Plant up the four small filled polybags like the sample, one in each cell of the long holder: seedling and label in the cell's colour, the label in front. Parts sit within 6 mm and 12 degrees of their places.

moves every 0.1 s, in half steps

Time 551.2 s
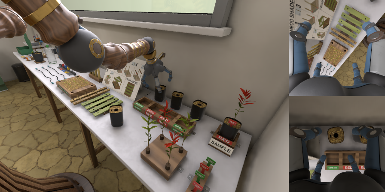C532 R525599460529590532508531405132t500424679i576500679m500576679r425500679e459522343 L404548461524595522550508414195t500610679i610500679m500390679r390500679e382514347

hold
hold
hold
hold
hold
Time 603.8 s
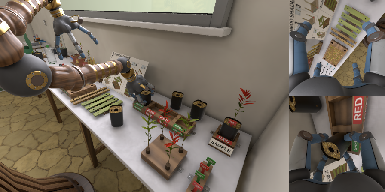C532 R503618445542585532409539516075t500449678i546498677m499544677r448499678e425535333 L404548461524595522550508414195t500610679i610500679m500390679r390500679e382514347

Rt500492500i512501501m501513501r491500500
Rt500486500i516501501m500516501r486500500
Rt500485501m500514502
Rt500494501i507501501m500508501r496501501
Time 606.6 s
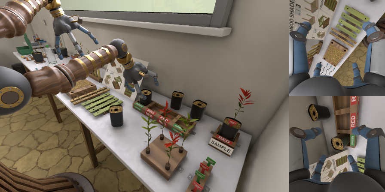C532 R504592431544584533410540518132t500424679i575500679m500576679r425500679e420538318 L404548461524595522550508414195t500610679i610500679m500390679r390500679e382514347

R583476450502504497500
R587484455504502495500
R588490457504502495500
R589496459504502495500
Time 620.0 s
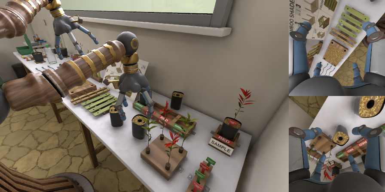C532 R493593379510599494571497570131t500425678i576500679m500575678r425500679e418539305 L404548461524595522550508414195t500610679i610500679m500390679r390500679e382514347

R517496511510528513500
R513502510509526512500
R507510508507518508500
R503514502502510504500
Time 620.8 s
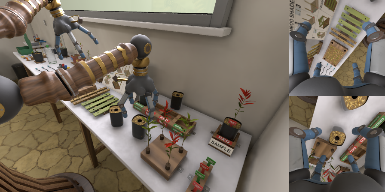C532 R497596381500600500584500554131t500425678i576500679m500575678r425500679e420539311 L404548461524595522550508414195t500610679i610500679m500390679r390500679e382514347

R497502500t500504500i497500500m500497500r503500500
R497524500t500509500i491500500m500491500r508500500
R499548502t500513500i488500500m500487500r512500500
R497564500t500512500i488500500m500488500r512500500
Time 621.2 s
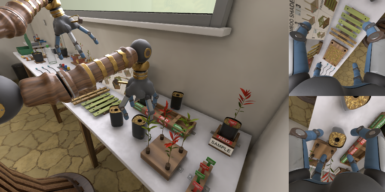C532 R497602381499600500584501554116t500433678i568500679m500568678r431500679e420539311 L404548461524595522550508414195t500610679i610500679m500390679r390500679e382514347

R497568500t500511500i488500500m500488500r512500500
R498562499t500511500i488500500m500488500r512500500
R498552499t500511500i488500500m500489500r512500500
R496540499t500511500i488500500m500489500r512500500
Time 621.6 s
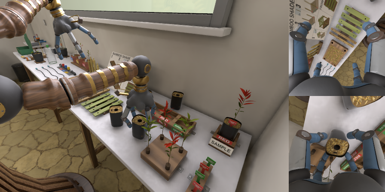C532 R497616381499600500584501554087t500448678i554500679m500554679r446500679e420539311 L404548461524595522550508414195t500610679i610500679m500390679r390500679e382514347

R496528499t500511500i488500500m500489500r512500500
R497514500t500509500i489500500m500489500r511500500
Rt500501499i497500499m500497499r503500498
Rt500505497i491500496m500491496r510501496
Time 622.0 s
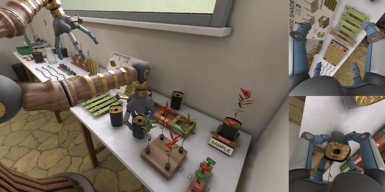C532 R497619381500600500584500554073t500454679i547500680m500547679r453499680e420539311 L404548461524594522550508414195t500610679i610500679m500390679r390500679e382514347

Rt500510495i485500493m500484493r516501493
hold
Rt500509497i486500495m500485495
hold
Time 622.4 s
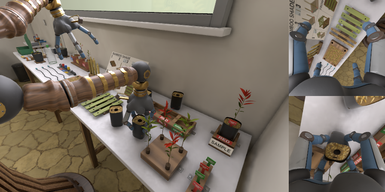C532 R497620381500600500584500554070t500456677i545500677m500545677r455499678e420539311 L404548461524595522550508414195t500610679i610500679m500390679r390500679e382514347

Rm500486496
hold
hold
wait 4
R497482500498504499500
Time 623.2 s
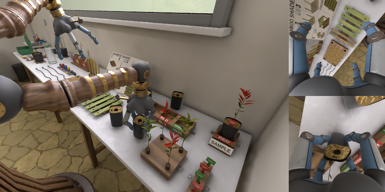C532 R497620381500600500584500554067t500457677i543499677m500544677r456499677e420539311 L404548461524595522550508414195t500610679i610500679m500390679r390500679e382514347

R499468502498508499500
R502458511500518500500
R507454523500530500500m500489496r512500496
R515458534500536500500
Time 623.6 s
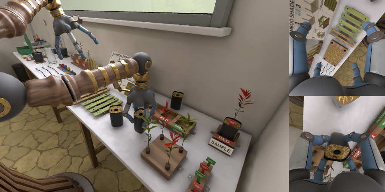C532 R498611385500600500592500538066t500457677i543499677m500543677r457499677e421538313 L404547461524594522550508414195t500610679i610500679m500390679r390500679e382514347

R521466539500538500500
R525472539500538500500
R531476539500536500500
R536478535500536500500
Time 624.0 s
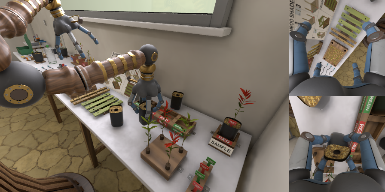C532 R505606394499600500599501511066t500457677i543499677m500543677r457499677e425537324 L404548461524595522550508414195t500610679i610500679m500390679r390500679e382514347

R539482532500538497500
R541484529500536497500
R543484526501536498500i489501497
R547486521501536498500e526478558
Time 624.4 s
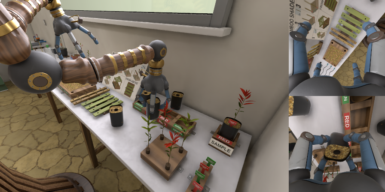C532 R515603400500600500598500482066t500457677i543499677m500543677r457499677e431533336 L404548461524594522550508414195t500610679i610500679m500390679r390500679e382514347

R549488518500536500500
R549488515498536499500
R551488509500538497500
R551490506501536498500
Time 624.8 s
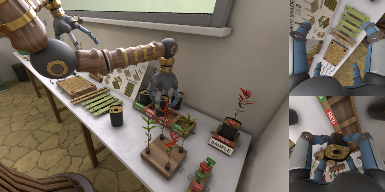C532 R527601403499600500589500455066t500457677i543500677m500543677r457499677e437528347 L404548461524595522550508414195t500610679i610500679m500390679r390500679e382514347

R552490502501536498500
R552490497500536497500
R551492496500536497500i490500496
R550494493500536497500
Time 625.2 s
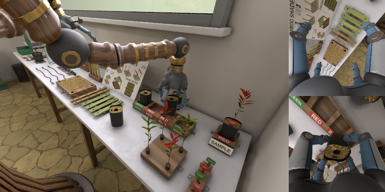C532 R539600402500600500574500432066t500457677i543499677m500543677r457499677e445523354 L404548461524594522550508414195t500610679i610500679m500390679r390500679e382514347

R552494492501538498500
R551494489500536500500
R551496483498536499500
R549500482500536497500
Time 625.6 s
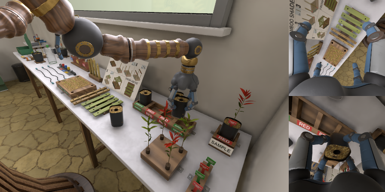C532 R551600399499600499551500414066t500457677i543499677m500543677r457499677e455516358 L404548461524594522550508414195t500610679i610500679m500390679r390500679e382514347

R546504480501536498500
R536512482501532498500
R527520485500524497500
R512524491500512497500
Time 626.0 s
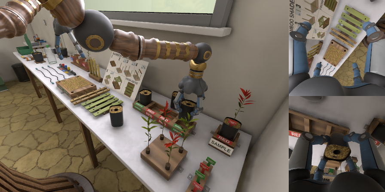C532 R559605396500600500532500405066t500457677i543499677m500543677r457499677e463511359 L404548461524595522550508414195t500610679i610500679m500390679r390500679e382514347

R501520498
R496510499
hold
hold
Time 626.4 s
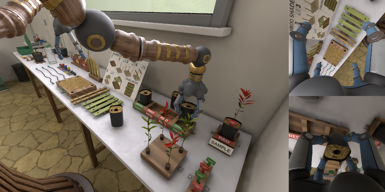C532 R559607396500600500532500405066t500457677i543499677m500543677r457499677e464511359 L404548461524595522550508414195t500610679i610500679m500390679r390500679e382514347

hold
R498500499500502500500
R497504498501504498500
R497506498501504498500
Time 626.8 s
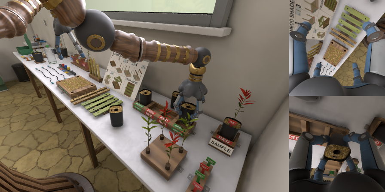C532 R559608396501600500530500405066t500457677i543499677m500543677r457499677e464511359 L404548461524595522550508414195t500610679i610500679m500390679r390500679e382514347

R496510499
R497516500
R497524500
R496524499
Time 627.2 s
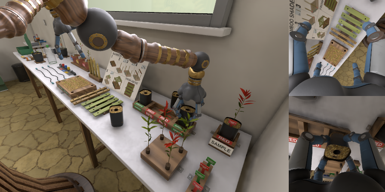C532 R559613396501600500529500404066t500457677i543499677m500543677r457499677e466510358 L404548461524595522550508414195t500610679i610500679m500390679r390500679e382514347

R496520499
R496516499
R496512499
R497506498
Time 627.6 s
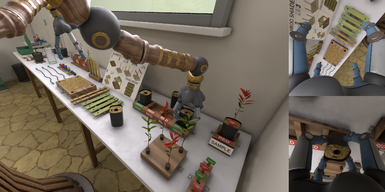C532 R559618396501600500530500404066t500457677i543499677m500543677r457499677e468509357 L404548461524595522550508414195t500610679i610500679m500390679r390500679e382514347

R498502499
hold
R496496499
hold
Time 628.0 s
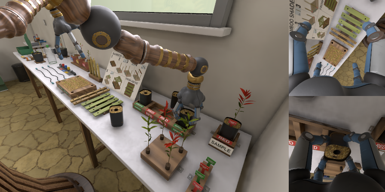C532 R559618396501600500529500404066t500458677i543499677m500543677r457499677e469509357 L404548461524595522550508414195t500610679i610500679m500390679r390500679e382514347

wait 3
R496496499
hold
R494496501
hold
R496496499
Ri490499497m501490497r511501497
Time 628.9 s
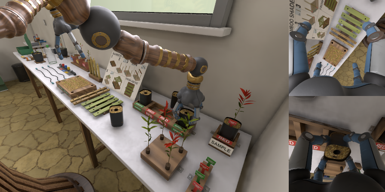C532 R559618396501600500530500404066t500458677i543499677m500543677r457499677e468509357 L404548461524595522550508414195t500610679i610500679m500390679r390500679e382514347

Rt500503499i495500499m501495499r505500499
Rt500501500i500501500m499500500r500499500
Rt500499500i501500500m500501500r499500500
Rt500498500i501500500m500501500r498500500
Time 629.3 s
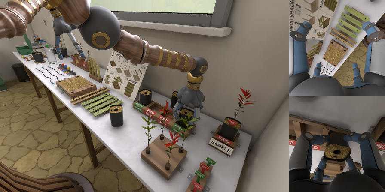C532 R559618396501600500529500404068t500457677i544500678m500545678r456499678e468509357 L404548461524595522550508414195t500610679i610500679m500390679r390500679e382514347

Rt500498500i501500500m500501500r498500500
Rt500497500i502500500m500502500r498500500
Rt500490500i510500500m500510500r491500500
Rt500485501i517500501m500517501r485501501
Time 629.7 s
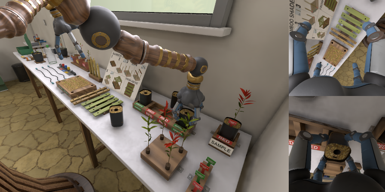C532 R559618396501600500529500404083t500449678i550499678m500551678r450499678e468509357 L404548461524595522550508414195t500610679i610500679m500390679r390500679e382514347

Rt500486501m500514501r486501501
hold
Rm500503500r496500500
Rr498500500
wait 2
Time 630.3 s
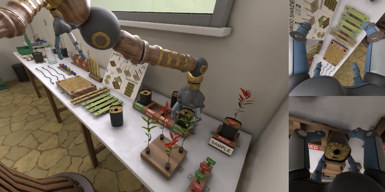C532 R559618396501600500529500404105t500438678i562499679m500562679r438500679e468509357 L404548461524595522550508414195t500610679i610500679m500390679r390500679e382514347

R496478499t500494500i506501500m500506500r494500500
R496458499t500488500i511501500m500512500r488500500
R496442499t500488500i512500500m500513500r488500500
R496432499
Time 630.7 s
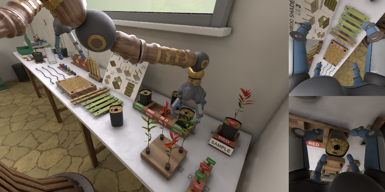C532 R559611395501600500529500404125t500427678i571500679m500572679r428500679e464512358 L404548461524595522550508414195t500610679i610500679m500390679r390500679e382514347

R493426502504502498500m500504500r496500500
R491428506506504495500i502500500
R479436521514508488500
R469444541521510483500
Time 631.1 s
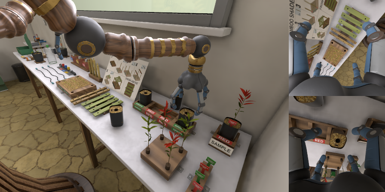C532 R558595398506600507526505404131t500425678i575500679m500576679r425500679e454517358 L404548461524595522550508414195t500610679i610500679m500390679r390500679e382514347

R459460554525512481500e424536490
R456474564526512479500
R458492569527512481500
R461506571527512481500
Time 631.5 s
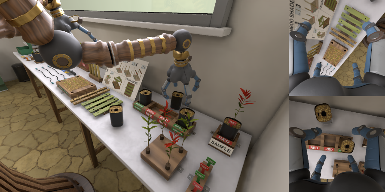C532 R550589412522595524520520404131t500425678i575500679m500576679r425500679e438525353 L404548461524595522550508414195t500610679i610500679m500390679r390500679e382514347

R467518570529510482500
R472528569529510482500
R484538561528510483500
R494544551527508485500
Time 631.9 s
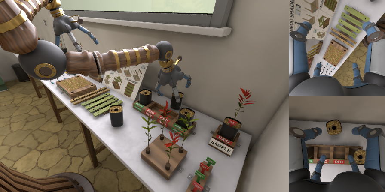C532 R545595427536584539515536408132t500425678i575500679m500576679r425500679e429530347 L404548461524595522550508414195t500610679i610500679m500390679r390500679e382514347

R503540535520506487500
R506530522512504491500
R503516512
R499504504503500500500
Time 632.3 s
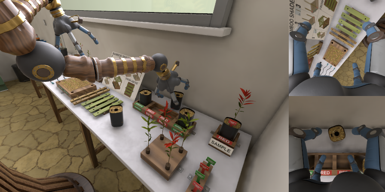C532 R547602433543578546515544411132t500425678i575500679m500576679r425500679e429530346 L404548461524595522550508414195t500610679i610500679m500390679r390500679e382514347

hold
hold
R508518509t500503500i497500500m500497500r503500500
R520538523t500509500i492500500m500491500r508500500
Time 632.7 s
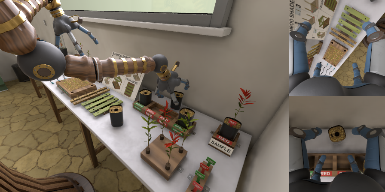C532 R548603434542578546515545412131t500425678i575500679m500575679r425500679e430529348 L404547461524594522550508414195t500610679i610500679m500390679r390500679e382514347

R527550531t500512500i488500500m500488500r512500500
R529552532t500512500i488500500m500488500r512500500
R527548528t500512500i488500500m500488500r512500500
R522540524t500511500i488500500m500488500r512500500
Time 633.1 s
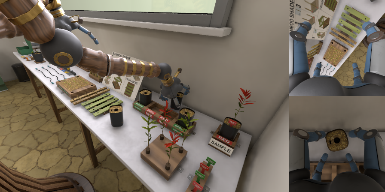C532 R554615441542578546515545412102t500440679i562500679m500562679r438500679e441522357 L404548462524595522550508414195t500610679i610500679m500390679r390500679e382514347

R514530518t500511500i488500500m500488500r512500500
R509520512t500498500i499500500m500488500r512500500
R504510505i502499500m500488500r512500500
R499500502501500498500t500502500i498500500m499500500r504500500
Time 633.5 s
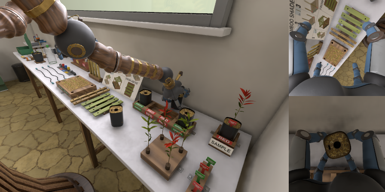C532 R557620444543578546515544412088t500442679i557500679m501549679r452499679e448517361 L404548461524594522550508414195t500610679i610500679m500390679r390500679e382514347

Rt500511498i489500498m499497498r503500498
Rt500517497i482500496m499492497r508500497
Rt500516496i480499494m500485495r513499495
Rt500512497i483498495m500484495
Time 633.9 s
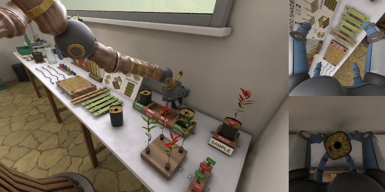C532 R557620444543577547515545412080t500450678i551502678m500549678r454499678e448518361 L404548461524595522550508414195t500610679i610500679m500390679r390500679e382514347

Rm501484495r513500496
Ri485497496
Rm500487496
hold
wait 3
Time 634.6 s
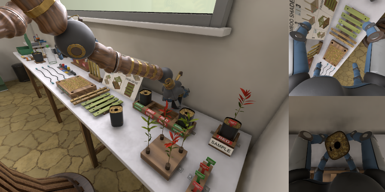C532 R557620444543577547515545412073t500452678i549500678m501544677r457499677e448518361 L404548461524595522550508414195t500610679i610500679m500390679r390500679e382514347

R497484498
R497470498500496500500
R492458497500484500500
R485454493500472500500
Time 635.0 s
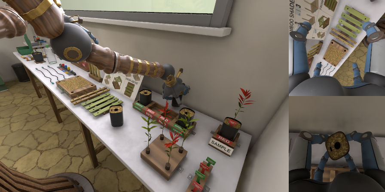C532 R556614443539578550522544413071t500453677i548500677m501544677r458499677e445520359 L404548461524595522550508414195t500610679i610500679m500390679r390500679e382514347

R478456486499466502500i488497497m498490497r509502497
R474458485500462500500
R468466483500462500500
R465470483500464500500
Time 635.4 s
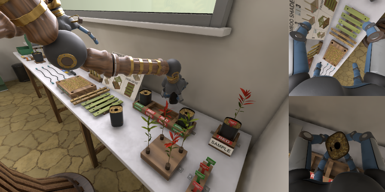C532 R550606440524578557545544422071t500453677i547500678m500544677r458499677e443524353 L404548461524595522550508414195t500610679i610500679m500390679r390500679e382514347

R463474482500464500500
R461476483499464502500
R460480480499464502500
R459482481502462501500
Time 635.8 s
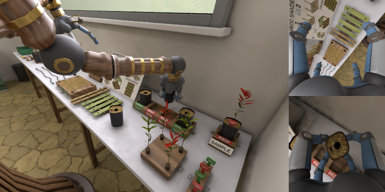C532 R541602437508579561564543436071t500454677i547500678m500543677r458499677e443526349 L404548461524595522550508414195t500610679i610500679m500390679r390500679e382514347

R460486480500464503500
R459488481499464502500
R457492480499464502500i489496497r509503497
R457496480499464502500
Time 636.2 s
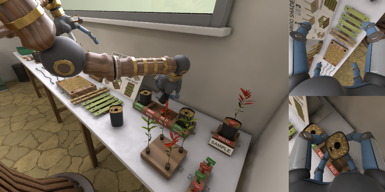C532 R532601432491579560578543455071t500454677i547500678m500543677r458499677e444526346 L404548461524595522550508414195t500610679i610500679m500390679r390500679e382514347

R457498480500464500500
R459502481500464500500
R465512483499468502500
R473520489499476502500
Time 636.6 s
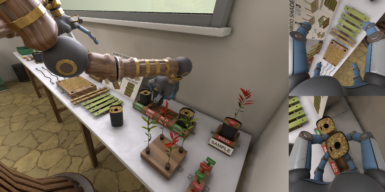C532 R524603428477580556587542476070t500454677i547499678m500543677r458499677e446526345 L404548461524595522550508414195t500610679i610500679m500390679r390500679e382514347

R485524493499486502500
R492520497
R498510499
hold
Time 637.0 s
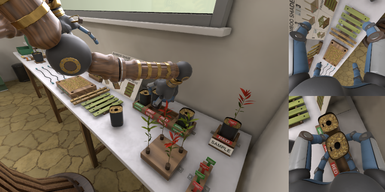C532 R523607428474580555588543479070t500454677i547499678m500543677r458499677e449525346 L404548461524595522550508414195t500610679i610500679m500390679r390500679e382514347

hold
hold
R494502501502504497500
R494506501504508495500
R496508499m497491497r509502497
